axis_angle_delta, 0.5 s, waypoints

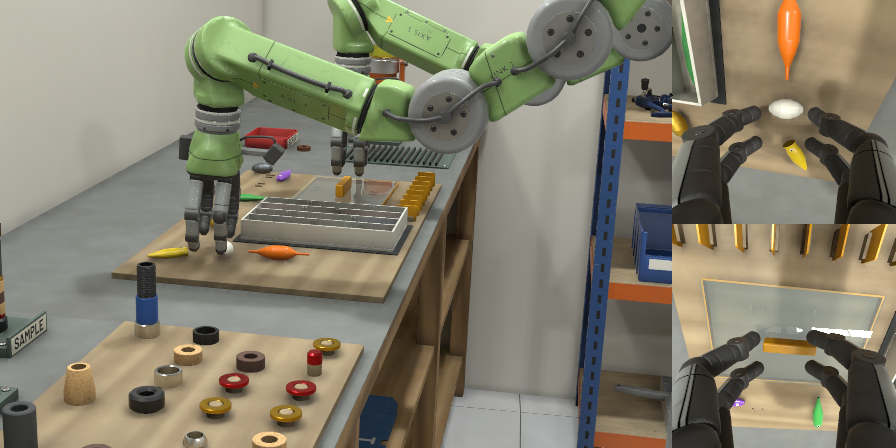R 471 -260 869, 0 0 -100, 0 100 0, 47, tips 18 -31 146, 18 31 147, -18 31 147, -18 -31 147. L 626 112 840, 6 -7 -100, -1 100 -7, 47, tips 18 32 147, 18 -31 146, -18 -32 147, -18 32 147. Base. Camera 320 1562 1262, 9 -96 -26, -99 -10 3

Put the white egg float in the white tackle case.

right position: 0.0 0.0 0.0; rotation: -0.53 -0.06 0.85 0.3; gripper: 4.6; thumb: 0.0 0.0 0.1; index: 0.0 0.0 0.0; middle: 0.0 0.1 0.0; ring: 0.0 -0.1 0.0
left position: 0.0 0.0 -1.3; rotation: 0.01 -0.97 0.22 0.2; gripper: 4.6; thumb: 0.0 0.1 0.0; index: 0.0 0.0 0.0
base: 0.0 0.0 0.0
